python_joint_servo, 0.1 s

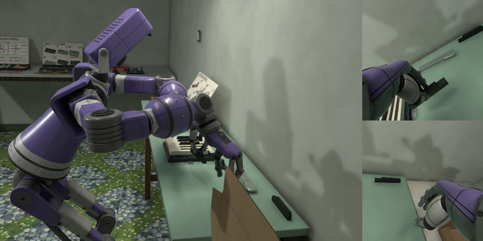R joints 149 81 -111 111 -120 85 -105, 499 -446 973, 0 -1 -100, 70 -71 0, 27, tips 15 26 125, 24 68 126, 6 68 125, -10 40 66. L joints 122 -6 -89 91 54 -100 103, 484 -161 928, 0 0 -100, -99 -15 0, 6, tips 16 -36 124, 24 -58 125, 6 -57 125, -10 -42 56. Torso joints 354. Base. Camera 191 -1229 1415, 19 93 -32, 98 -18 5
right.servo_j([2.607, 1.413, -1.942, 1.938, -2.093, 1.477, -1.825])
right.gripper.move(0.027)
right.move_thumb(0.015, 0.026, 0.125)
right.move_index(0.024, 0.068, 0.126)
right.move_middle(0.006, 0.068, 0.125)
right.move_ring(-0.010, 0.040, 0.066)
left.servo_j([2.124, -0.113, -1.554, 1.585, 0.942, -1.749, 1.789])
left.gripper.move(0.006)
left.move_thumb(0.016, -0.036, 0.124)
left.move_index(0.024, -0.058, 0.125)
left.move_middle(0.006, -0.057, 0.125)
left.move_ring(-0.010, -0.042, 0.056)
torso.move(0.354)
base.move(0.000, 0.000, 0.000)

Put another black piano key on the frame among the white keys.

right.servo_j([2.613, 1.413, -1.939, 1.938, -2.090, 1.483, -1.829])
right.move_index(0.024, 0.068, 0.125)
right.move_middle(0.006, 0.067, 0.125)
right.move_ring(-0.010, 0.040, 0.065)
left.servo_j([2.172, -0.112, -1.582, 1.577, 1.009, -1.771, 1.870])
left.gripper.move(0.000)
left.move_thumb(0.016, -0.048, 0.120)
left.move_index(0.023, -0.053, 0.123)
left.move_middle(0.006, -0.051, 0.122)
left.move_ring(-0.010, -0.042, 0.057)
torso.move(0.352)
